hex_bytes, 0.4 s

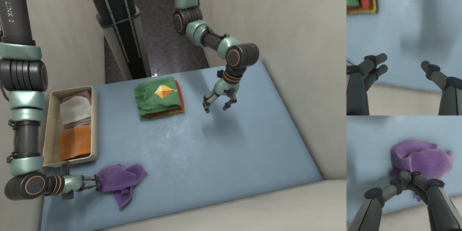R -311 704 9, 38 92 3, 85 -36 38, 0, tips 0 0 143, 12 0 143, -12 9 147. L 178 603 298, -12 96 -26, 98 16 11, 61, tips 0 39 146, 12 -38 147, -12 -38 147. Base. Camera 760, 0 92 40, 100 0 0

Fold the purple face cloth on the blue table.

80980D808800800800FED800800800800800800800800800800800800800800800848800800800800800800800800800800800800
